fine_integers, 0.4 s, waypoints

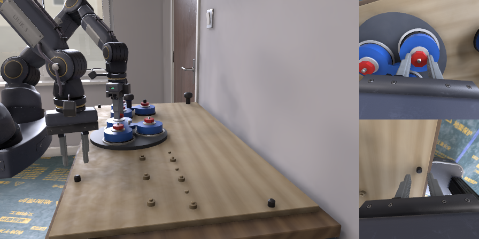R 329 -363 74, 0 0 -100, -97 -22 0, 35. L 429 19 83, 0 0 -100, 30 95 0, 33. Base. Camera 448 -1061 358, 18 95 -27, 98 -19 0
32912,-36308,7355,24536,-19571,-32,3464,42920,1871,8293,-4770,-31023,-4,3250,0,0,0

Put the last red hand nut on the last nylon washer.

32926,-36327,7344,24533,-19569,-35,3465,43057,1910,8219,-4663,-31033,-21,4350,1,-3,1
